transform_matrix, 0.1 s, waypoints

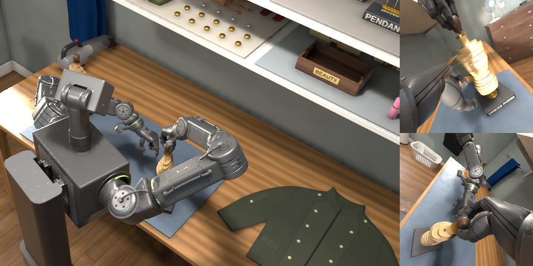R 410 16 322, 1 -2 -100, 9 100 -2, 24, tips 13 21 104, 20 58 105, 6 58 105, -8 36 47, -18 35 43. L 413 119 189, -9 -35 -93, -49 83 -26, 23, tips 12 -15 104, 13 -64 105, 5 -37 62, -9 -34 55, -18 -34 49. Base. Camera -422 -879 1596, 53 48 -70, 74 -66 11
right matrix: -0.996 0.092 0.007 0.410 0.092 0.996 -0.016 0.016 -0.009 -0.015 -1.000 0.322; gripper: 0.024; thumb: 0.013 0.021 0.104; index: 0.020 0.058 0.105; middle: 0.006 0.058 0.105; ring: -0.008 0.036 0.047; little: -0.018 0.035 0.043
left matrix: -0.870 -0.485 -0.089 0.413 -0.429 0.833 -0.348 0.119 0.243 -0.265 -0.933 0.189; gripper: 0.023; thumb: 0.012 -0.015 0.104; index: 0.013 -0.064 0.105; middle: 0.005 -0.037 0.062; ring: -0.009 -0.034 0.055; little: -0.018 -0.034 0.049
base: 0.000 0.000 0.000

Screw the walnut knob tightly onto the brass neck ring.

right matrix: -0.944 0.331 0.009 0.410 0.331 0.944 -0.004 0.015 -0.010 -0.001 -1.000 0.323; gripper: 0.009; thumb: 0.014 0.033 0.101; index: 0.019 0.050 0.103; middle: 0.005 0.052 0.103; ring: -0.009 0.036 0.047; little: -0.018 0.034 0.044
left matrix: -0.868 -0.487 -0.094 0.414 -0.430 0.833 -0.350 0.119 0.249 -0.263 -0.932 0.188; middle: 0.006 -0.037 0.062; little: -0.018 -0.034 0.047
base: 0.000 -0.001 -0.001
